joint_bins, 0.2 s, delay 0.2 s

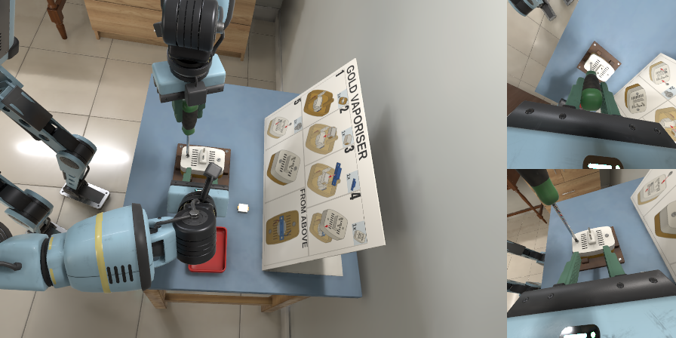R joints 93 10 -70 51 -64 75 -84, 567 42 94, -30 76 -57, 93 37 -1, 42. L joints 114 25 -77 96 88 -102 25, 509 93 221, 0 0 -100, 71 70 0, 29. Torso joints 397. Camera 689 -266 758, -3 49 -87, 91 38 18

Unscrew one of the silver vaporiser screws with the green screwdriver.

128 128 128 128 128 128 128 98 125 127 131 128 126 125 217 1 128
